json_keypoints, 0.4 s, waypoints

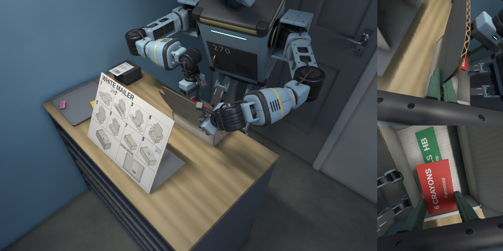R 428 -21 105, 2 9 -100, 98 -21 0, 53. L 565 102 168, -35 -68 -65, -93 15 35, 3. Base. Camera 1184 434 836, -60 -38 -71, -53 85 -2
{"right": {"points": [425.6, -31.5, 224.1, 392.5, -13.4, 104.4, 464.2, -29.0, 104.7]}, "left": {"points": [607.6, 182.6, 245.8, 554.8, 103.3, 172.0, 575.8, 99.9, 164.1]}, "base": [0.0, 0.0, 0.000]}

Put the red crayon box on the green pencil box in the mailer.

{"right": {"points": [435.2, 6.6, 163.2, 405.9, 23.0, 43.7, 469.3, 13.2, 44.0]}, "left": {"points": [607.5, 182.4, 246.5, 556.0, 102.8, 172.3, 574.5, 99.8, 165.3]}, "base": [0.0, -0.2, 0.000]}
